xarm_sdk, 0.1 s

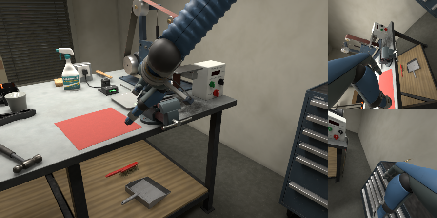R 643 103 1081, 0 0 -100, 100 0 0, 154, tips 26 -17 196, 37 167 199, 7 168 200, -22 168 194. L 363 997 1073, 13 59 -79, -98 17 -4, 67, tips 27 -11 198, 26 -138 200, 10 -70 120, -18 -65 107. Camera -400 798 1421, 91 13 -40, 14 -99 0
right.set_servo_cartesian([642.6, 102.5, 1081.1, -180.0, 0.0, 90.0])
right.set_gripper_position(850)
right.move_thumb(26.3, -17.3, 196.4)
right.move_index(37.1, 167.0, 198.5)
right.move_middle(7.0, 167.8, 199.6)
right.move_ring(-22.1, 168.4, 193.7)
left.set_servo_cartesian([363.2, 997.1, 1073.5, -177.2, 37.4, -98.2])
left.set_gripper_position(373)
left.move_thumb(26.8, -10.9, 197.7)
left.move_index(26.5, -138.4, 199.8)
left.move_middle(10.5, -70.1, 120.1)
left.move_ring(-18.4, -64.5, 106.6)

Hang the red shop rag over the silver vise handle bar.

right.set_servo_cartesian([642.3, 102.6, 1081.2, -179.9, 0.1, 90.1])
left.set_servo_cartesian([361.6, 1056.7, 1060.2, -176.6, 44.1, -98.8])
left.set_gripper_position(376)
left.move_thumb(26.7, -10.9, 197.6)
left.move_index(26.4, -138.3, 199.8)
left.move_middle(10.9, -70.1, 120.0)
left.move_ring(-18.7, -64.5, 106.9)
